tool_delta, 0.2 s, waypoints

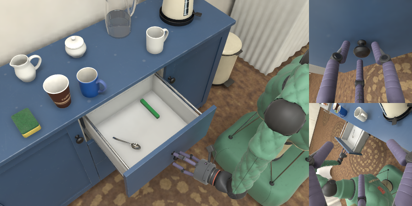R 479 497 1101, -78 53 -33, -21 28 94, 102. L 131 987 443, -79 24 56, 61 28 74, 48. Camera 1075, 3 81 58, 100 -4 0

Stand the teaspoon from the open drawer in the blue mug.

R500500500500500500501 L501499496499497501500
